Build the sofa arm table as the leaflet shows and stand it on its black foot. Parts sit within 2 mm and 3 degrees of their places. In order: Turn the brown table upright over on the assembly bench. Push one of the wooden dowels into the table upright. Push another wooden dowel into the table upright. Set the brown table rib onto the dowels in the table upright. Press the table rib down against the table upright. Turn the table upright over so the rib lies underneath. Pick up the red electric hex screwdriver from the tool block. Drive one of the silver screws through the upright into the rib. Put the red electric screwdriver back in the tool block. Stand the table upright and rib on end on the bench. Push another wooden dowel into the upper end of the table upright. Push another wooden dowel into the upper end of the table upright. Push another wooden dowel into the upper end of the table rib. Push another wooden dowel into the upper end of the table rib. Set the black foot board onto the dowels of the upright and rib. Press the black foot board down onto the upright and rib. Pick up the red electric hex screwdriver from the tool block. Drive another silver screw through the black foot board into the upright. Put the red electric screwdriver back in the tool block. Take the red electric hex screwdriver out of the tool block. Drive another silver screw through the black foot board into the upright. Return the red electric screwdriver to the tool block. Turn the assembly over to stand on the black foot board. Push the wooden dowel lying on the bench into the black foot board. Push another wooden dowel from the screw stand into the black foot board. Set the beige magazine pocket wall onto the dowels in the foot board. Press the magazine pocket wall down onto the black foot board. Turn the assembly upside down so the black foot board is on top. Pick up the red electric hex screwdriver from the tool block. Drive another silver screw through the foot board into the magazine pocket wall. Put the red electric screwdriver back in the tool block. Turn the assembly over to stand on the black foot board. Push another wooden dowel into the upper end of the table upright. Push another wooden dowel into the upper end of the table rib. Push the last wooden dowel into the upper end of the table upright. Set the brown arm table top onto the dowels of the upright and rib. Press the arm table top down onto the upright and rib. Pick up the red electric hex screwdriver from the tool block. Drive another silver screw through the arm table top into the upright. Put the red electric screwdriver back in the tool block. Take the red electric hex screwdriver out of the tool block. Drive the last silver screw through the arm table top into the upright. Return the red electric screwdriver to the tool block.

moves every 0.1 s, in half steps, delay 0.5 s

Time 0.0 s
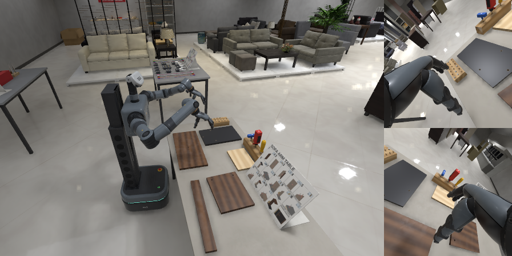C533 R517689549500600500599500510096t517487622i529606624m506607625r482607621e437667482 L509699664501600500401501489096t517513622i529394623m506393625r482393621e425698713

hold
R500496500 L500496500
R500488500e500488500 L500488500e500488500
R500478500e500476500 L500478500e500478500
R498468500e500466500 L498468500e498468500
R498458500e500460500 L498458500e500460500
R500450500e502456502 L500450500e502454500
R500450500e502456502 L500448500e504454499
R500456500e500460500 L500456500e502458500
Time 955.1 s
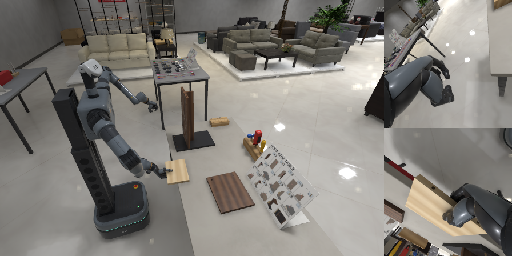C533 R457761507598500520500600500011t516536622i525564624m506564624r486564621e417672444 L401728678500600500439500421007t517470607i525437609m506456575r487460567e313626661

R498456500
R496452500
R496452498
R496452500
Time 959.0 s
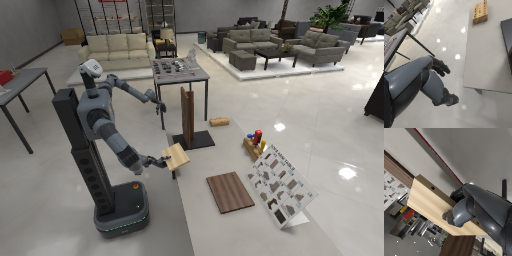C533 R455736517587471540528596509011t516536622i525564624m506564624r486563620e418664440 L425718656497599484437486424063t517491624i527413625m506410625r484410621e323646665

R504478532504480472500 L550464414484502502500t500497500i500503500m500502500
R504478532504480472500 L544464412484504502500t500503501i500498501
R504478532506480472500 L536464408484504502500
R504478532506480474500 L530464406484502502500i500497500e560504474
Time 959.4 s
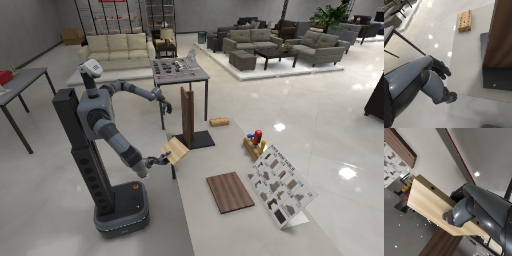C533 R455731524571452551545587520011t516536622i525564624m506564624r486563620e419667444 L441710640495596472436476427047t517484624i526421625m506420625r485421621e339656664

R504476532506480474500 L524464404484502502500
R504476532506480472500 L520464402484502502500
R504478532506480472500 L516464402484504502500
R504478532506480474500e518500534 L516464402482504502500
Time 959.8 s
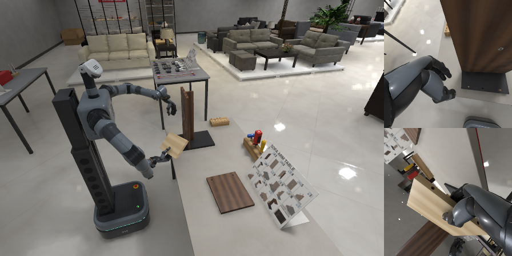C533 R455725532548435559560573532011t516536622i525564624m506564624r486563620e423670450 L453702618491591460435464433039t517480624i526425625m506424625r485423621e359662658

R502484520504488484500e514498524 L516464400482502502500
L514470404484502502500
L506492414488502502500
L498514428492502502500
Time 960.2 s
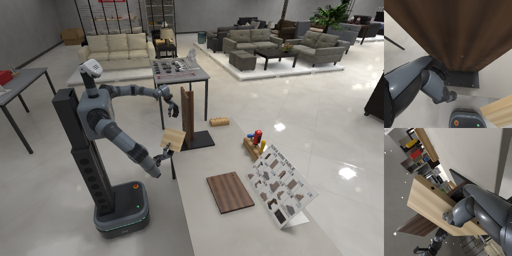C533 R455721538527426561567560544011t516536622i525564624m506564624r486563620e425670455 L458695599489586450435456438043t517483624i526424625m506424625r485423621e369663653

L496516458
hold
hold
hold
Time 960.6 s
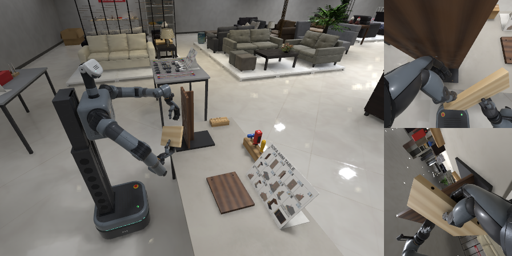C533 R456718543512422561569551551011t516536622i525564624m506564624r486563620e428670459 L461687575486578439434447447043t517483624i526424625m506424625r485423621e382664642

hold
hold
L500508492498498496500t500496500i500502500m500501500r500503500
L502516486496498494500t501487498i500506499m500503499
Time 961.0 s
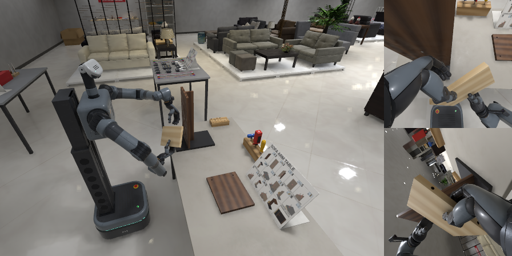C533 R456718542513422561569551551011t516536622i525564624m506564624r486563620e428670459 L461689567485577438434445448043t517483624i526424625m506424625r485423621e384666640

L500520484496498494500t500496500i500502500m500501500
Rt508541476i498474489m500486495 L500520482t500501500i500501500m500502500e496508498
L498522482e500506496
L496522482500500498500e500508494
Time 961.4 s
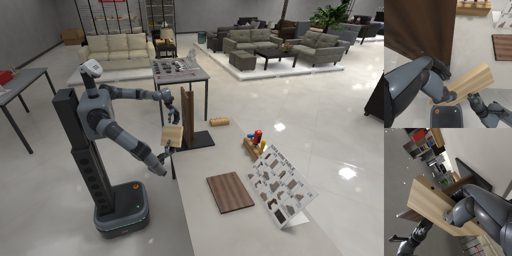C533 R455718543513422561569551551011t516536622i525564624m506564624r486563620e428670459 L461689567485577438434445449043t517483624i526424625m506424625r485423621e383666640

L496522482
L496522480
L496522480
L494520482
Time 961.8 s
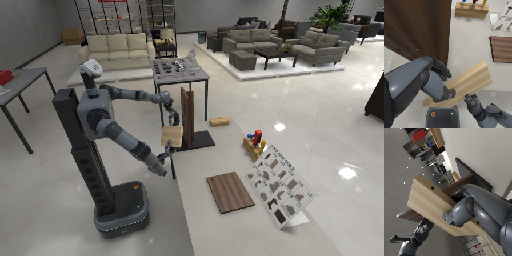C533 R455718543513422561569551551011t517536622i525564624m506564624r486563620e428670459 L462694563489576435433446449035t517478624i526427625m506426624r485426621e383669639

L496512488
hold
hold
Lt500497500i500502500m500503500r500502500
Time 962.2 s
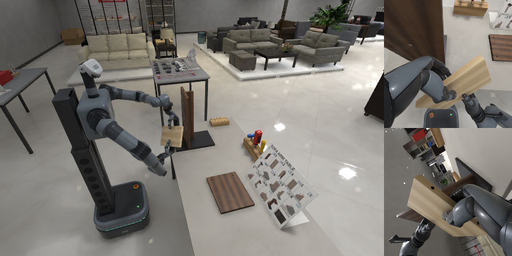C533 R455718543513422561569551551011t517536622i525564624m506564624r486563620e428670459 L461699559489576435432447449037t517480624i526427625m506426624r485426621e383671637

Lt500495500i500505500m500505500r500505500
hold
Lt500495500i500505500m500505500r500504500
Lt500496500i500505500m500505500r500504500
